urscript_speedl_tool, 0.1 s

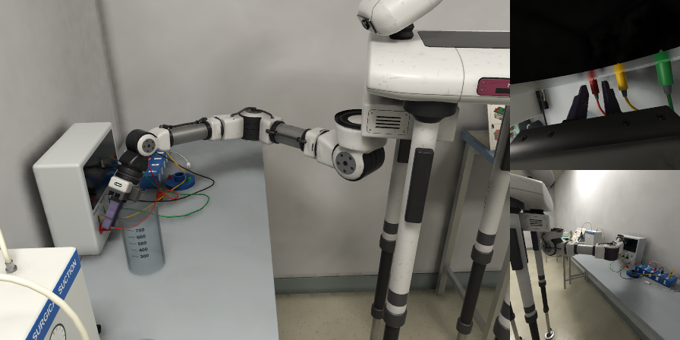R -391 623 945, -39 80 -46, -1 50 87, 24. Base. Camera 688, -1 45 89, 100 2 0

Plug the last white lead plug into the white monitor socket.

speedl(in_tool([-0.008, -0.003, -0.063, 0.00, 0.00, 0.00]), a=5)
rq_move(199)
set_base([0.000, 0.000, 0.00])
